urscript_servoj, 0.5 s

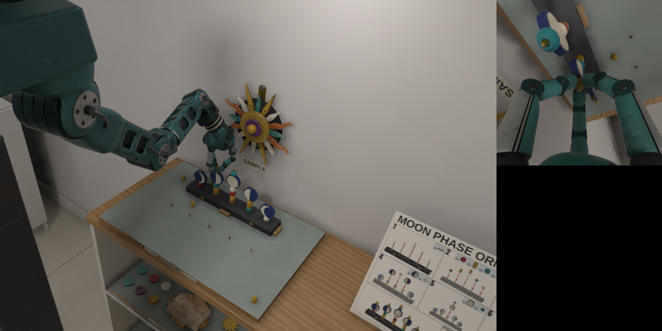R joints -10 40 60 -37 -84 -112, 618 29 155, 0 0 -100, -51 86 0, 9, tips 0 -12 151, 11 6 152, -12 7 151. Torso joints 803. Base. Camera -302 -552 952, 72 37 -58, 50 -86 8
servoj([-0.1759, 0.6944, 1.0398, -0.6455, -1.4684, -1.9538])
rq_move(239)
set_thumb([0.000, -0.012, 0.151])
set_index([0.011, 0.006, 0.152])
set_middle([-0.012, 0.007, 0.151])
set_torso([0.803])
set_base([0.000, 0.000, 0.0000])

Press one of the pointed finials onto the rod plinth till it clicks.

servoj([-0.1755, 0.7074, 0.9779, -0.6496, -1.4286, -1.9231])
rq_move(255)
set_thumb([0.000, 0.000, 0.145])
set_index([-0.006, -0.003, 0.141])
set_middle([0.005, -0.003, 0.141])
set_base([0.000, 0.000, -0.0004])
